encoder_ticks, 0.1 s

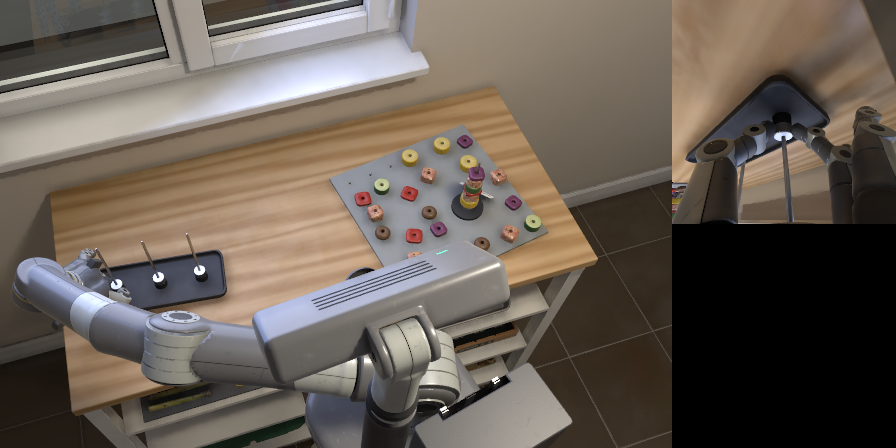R joints -64 76 -43 55 -5 73 -5, 653 410 879, 29 -38 -88, 89 45 11, 19, tips 0 -23 175, 30 102 174, 0 19 177, -30 95 176. Torso joints 815. Base. Camera -228 314 2266, 48 -26 -84, -48 -88 0
1325,2908,1562,2669,1986,2874,1993,19,0,-23,175,30,102,174,0,19,177,-30,95,176,815,0,0,2048

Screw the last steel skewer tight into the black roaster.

1322,2897,1566,2692,1989,2848,1984,18,0,-24,175,30,103,174,0,20,177,-30,96,176,815,0,0,2048
